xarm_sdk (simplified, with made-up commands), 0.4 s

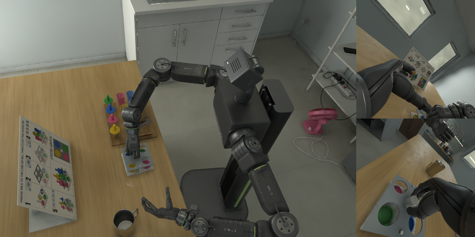R 518 43 77, 0 -1 -100, -1 100 -1, 24, tips 13 21 104, 20 58 106, 5 56 106, -8 34 55, -18 32 50. L 450 333 230, 35 -94 0, -94 -35 0, 81, tips 13 10 103, 18 -89 104, 3 -90 105, -11 -90 102, -24 -88 86. Base. Camera 504 797 1260, -14 -62 -77, -99 13 8
right.set_servo_cartesian([517.9, 42.7, 76.8, -179.7, 0.2, -179.5])
right.set_gripper_position(250)
right.move_thumb(12.7, 20.9, 104.3)
right.move_index(19.9, 58.0, 105.5)
right.move_middle(5.5, 56.4, 105.6)
right.move_ring(-8.2, 33.8, 55.3)
right.move_little(-17.6, 32.5, 49.9)
left.set_servo_cartesian([450.0, 333.1, 230.2, -22.4, -89.9, 132.8])
left.set_gripper_position(850)
left.move_thumb(12.7, 10.4, 103.3)
left.move_index(17.7, -89.1, 104.2)
left.move_middle(3.3, -89.6, 105.2)
left.move_ring(-10.5, -90.1, 102.1)
left.move_little(-23.6, -87.9, 85.7)
base.move(0.0, 0.0, 0.0)

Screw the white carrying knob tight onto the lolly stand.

right.set_servo_cartesian([516.2, 44.1, 78.5, -180.4, 0.0, -156.2])
right.set_gripper_position(186)
right.move_thumb(12.8, 23.3, 104.4)
right.move_index(19.9, 54.3, 105.5)
right.move_middle(5.4, 52.0, 104.8)
right.move_ring(-8.3, 33.9, 55.4)
right.move_little(-17.3, 32.4, 50.1)
left.set_servo_cartesian([449.8, 334.4, 229.8, -17.1, -89.8, 127.4])
base.move(0.0, -0.1, 0.0)
